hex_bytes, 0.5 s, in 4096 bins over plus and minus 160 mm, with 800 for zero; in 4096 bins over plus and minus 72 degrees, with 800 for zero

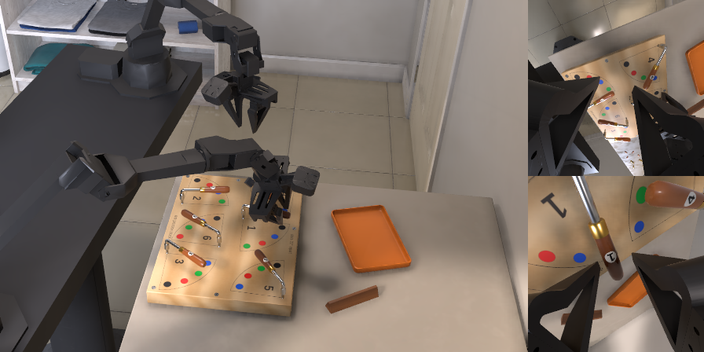R 71 995 1165, 35 91 20, 30 -31 90, 40. L -13 879 1321, 3 100 -5, 77 -6 -64, 40. Camera 1034, 2 61 79, 100 -3 0

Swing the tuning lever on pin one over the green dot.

7FB7ED80480C801810CFD800800800800800800636
